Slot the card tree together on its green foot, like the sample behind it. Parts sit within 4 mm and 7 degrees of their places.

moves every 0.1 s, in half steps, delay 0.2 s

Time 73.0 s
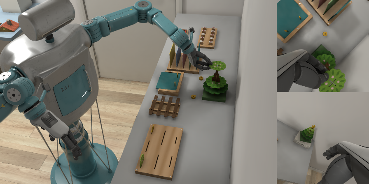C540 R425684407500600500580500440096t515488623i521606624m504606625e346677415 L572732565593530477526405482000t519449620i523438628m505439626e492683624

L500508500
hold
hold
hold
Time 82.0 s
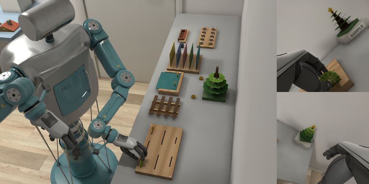C540 R425684407500600500580500440096t515488623i521606624m504606625e346677415 L477767454542590488414544525016t515466624i522435626m504435626e462727534

Lt502490497i499504500
Lt502490497i499504500
Lt502490496
Lt501490496i500504500
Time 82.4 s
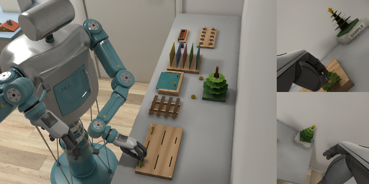C540 R425684407500600500580500440096t515488623i521606624m504606625e346677415 L477767454542590488414544525000t517452620i522439626m504437625e462726534

Lt501489495m500502500
Lt501489495m501503499
Lt502490495m501505499
Lt502490495m501506498
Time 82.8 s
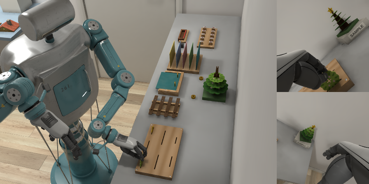C540 R425684407500600500580500440096t515488623i521606624m504606625e346677415 L477767454542590488414544525000t518447619i522437628m504436626e462726534

L501498502500502500500
L507480509503506498500
L518458519510510497500e542480515
L533424535521520494500e572460529
L548398551531532491500e593442546
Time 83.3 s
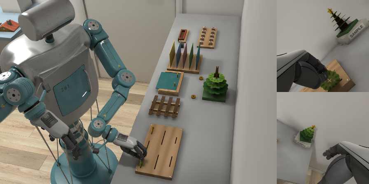C540 R425684407500600500580500440096t515488623i521606624m504606625e346677415 L478765454542590488415544528000t518447619i522436628m505437626e464726535

L561390567541542488500e601428565
L567400574548548487500e596420579
L570430578550550486500e585426591
L571464579550550486500e570438600
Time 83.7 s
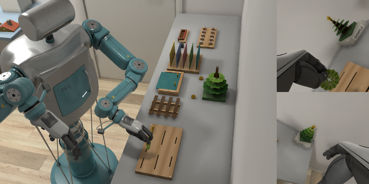C540 R425684407500600500580500440096t515488623i521606624m504606625e346677415 L487746465546589497426541554000t519446618i522436628m505438626e482715544

L572484581551550487500
L572488581551550487500
L571488579550552486500
L571490579550552486500
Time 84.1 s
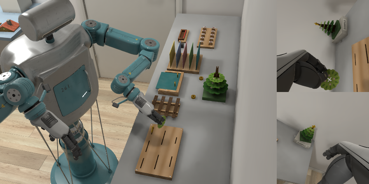C540 R425684407500600500580500440096t515488623i521606624m504606625e346677415 L504736484558581510460517590000t519446618i522435628m505438626e499699570

L569490580550552486500e511448594
L570490582550550486500e503448587
L570488582550550486500
L572490581550550486500
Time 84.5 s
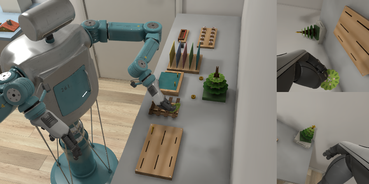C540 R425684407500600500580500440096t515488623i521606624m504606625e346677415 L518734499569571513493489599000t519446618i522435628m505438626e501691586

L572490581550552486500
L572490583551552487500
L572488583550552486500
L572490583552552484500
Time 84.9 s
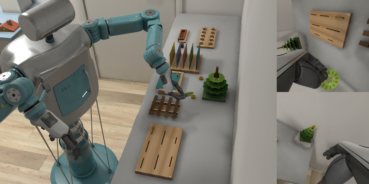C540 R425684407500600500580500440096t515488623i521606624m504606625e346677415 L533731516580559509525454585000t519446618i522435628m505438626e500684602

L572490583552552484500
L572488583550552486500
L572488583550552486500e490486523
L572490581550550486500
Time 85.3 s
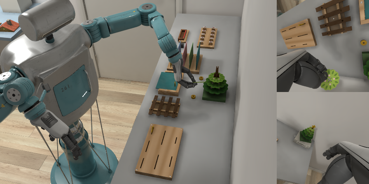C540 R425684407500600500580500440096t515488623i521606624m504606625e346677415 L551728536588548494545422544000t519446618i522435628m505438626e497680613

L570498569543544486500
L566508554535536490500
L550512534525524493500
L534512517516514495500
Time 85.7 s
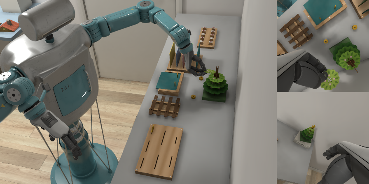C540 R425684407500600500580500440096t515488623i521606624m504606625e346677415 L564726550588544481546411505000t519446618i522435628m505438626e495679616

L516508508
hold
hold
hold
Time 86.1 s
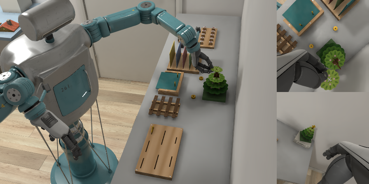C540 R425684407500600500580500440096t515488623i521606624m504606625e346677415 L572729554587544476542410488000t519446618i522435628m505438626e496680614

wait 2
L504502515508506494500
L509504531516510488500
L514508543520512484500
L515510544523514484500
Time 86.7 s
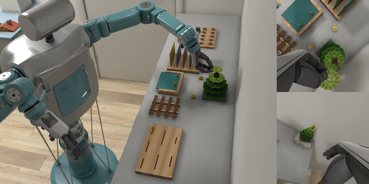C540 R425684407500600500580500440096t515488623i521606624m504606625e346677415 L572729556587542475539409483000t519446618i522435628m505438626e495680616

L509512531517510489500
L504514512
L501512502
L500510500
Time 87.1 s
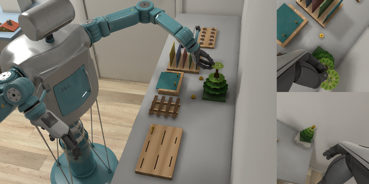C540 R425684407500600500580500440096t515488623i521606624m504606625e346677415 L575731564589537474529409469000t519446618i522435628m505438626e494681619

hold
hold
hold
L500508500
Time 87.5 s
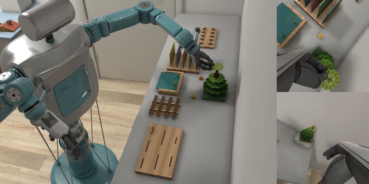C540 R425684407500600500580500440096t515488623i521606624m504606625e346677415 L575733564589537474529409469000t519446618i522435628m505438626e494682619

L500516500
L500526500500500497500
L500530500
L500526500e502498496
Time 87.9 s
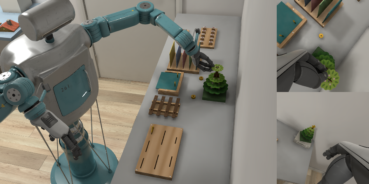C540 R425684407500600500580500440096t515488623i521606624m504606625e346677415 L575736564589537474528409469000t519446618i522435628m505438626e494683619

L500516500e502496496
L500508500
L500506500
L500502500
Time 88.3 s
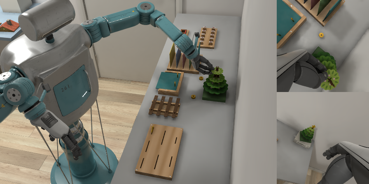C540 R425684407500600500580500440096t515488623i521606624m504606625e346677415 L575739564589536474528409469000t519446618i522435628m505438626e494683618

hold
hold
L500508500501500504500
L500514500501500507500
L502516499
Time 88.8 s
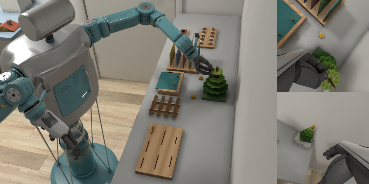C540 R425684407500600500580500440096t515488623i521606624m504606625e346677415 L575740564589536474528409469000t519446618i522435628m505438626e494683618

L502512499501500502500
L500506500501500502500
hold
hold
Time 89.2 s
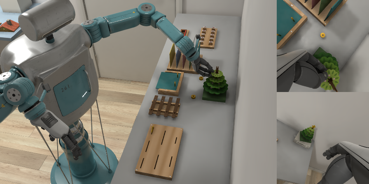C540 R425684407500600500580500440096t515488623i521606624m504606625e346677415 L575743564588540474531410468000t519445618i522436628m505438626e495684617

hold
Lt497510504i498496500m498498499
Lt496514506m498496499
Lt495515506i498496500m498496499
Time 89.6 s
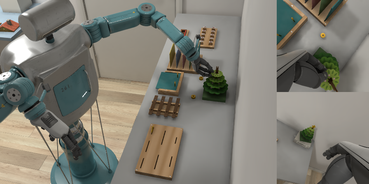C540 R425684407500600500580500440096t515488623i521606624m504606625e346677415 L575743564588540474531410468000t519446619i522435628m505437626e495684617

Lt498506502i499496500m500499500
Lt501496499i501496500m501501501
Lt502493498i501496500m501502501
Lt502494497i501496499
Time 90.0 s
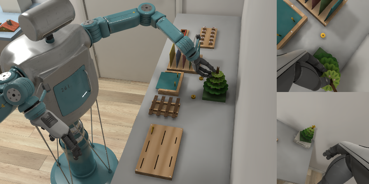C540 R425684407500600500580500440096t515488623i521606624m504606625e346677415 L575743564588540474531410468011t515459624i520430628m503434625e495684617

Lt501496498i501498500
Li501500500
Li500502499
Li500501500
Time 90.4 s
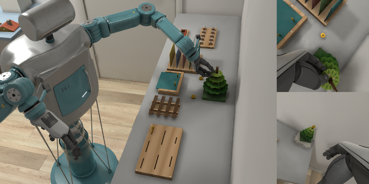C540 R425684407500600500580500440096t515488623i521606624m504606625e346677415 L575743564588540474531410468005t517451621i521427628m504436626e495684617

Li500501499
Li500502499
L494500502
L485500504i500503499
L473498508i500503499
L462492510
L459478512
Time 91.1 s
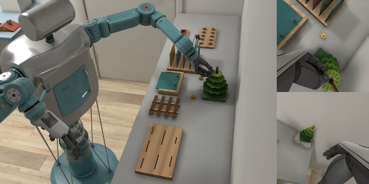C540 R425684407500600500580500440096t515488623i521606624m504606625e346677415 L573743564588540474531410468003t517451621i521431626m504436626e495684618

L459460512
L469460509
L485478504
hold
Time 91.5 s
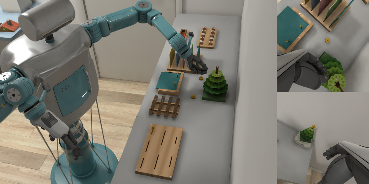C540 R425684407500600500580500440096t515488623i521606624m504606625e346677415 L565738567588540474531410468002t517451621i521433625m504436626e491683625

hold
hold
hold
Lt499506502i499494501m500504497
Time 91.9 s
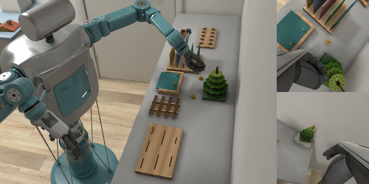C540 R425684407500600500580500440096t515488623i521606624m504606625e346677415 L563736567588540474531410468001t517451621i521433625m504436626e490683626

Lt499524506i498482502m501515485
Lt498544506i496471501m502518468
Lt499549501i495472498m502514459
Lt500539496i496480496m501505467
Lm500500483
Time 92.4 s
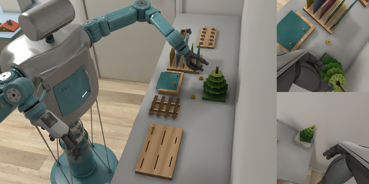C540 R425684407500600500580500440096t515488623i521606624m504606625e346677415 L563736567588540474531410468037t515483628i518408628m505454600e490683626

Lm500500493
hold
L499500498t500497501i500503501
L494502492496494501500t500491501i500508501
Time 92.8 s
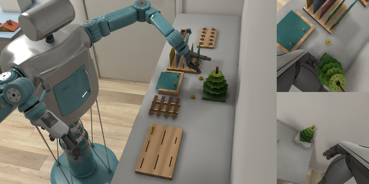C540 R425684407500600500580500440096t515488623i521606624m504606625e346677415 L563736567588540474531410468071t515512623i515395624m506456575e490683626

L486504486491486502500t500489501i500512501
L474506474483472504500t500488500i500510500
L464510462473460504500t500489500i500507499
L454514452465448505500t500488500i500508499
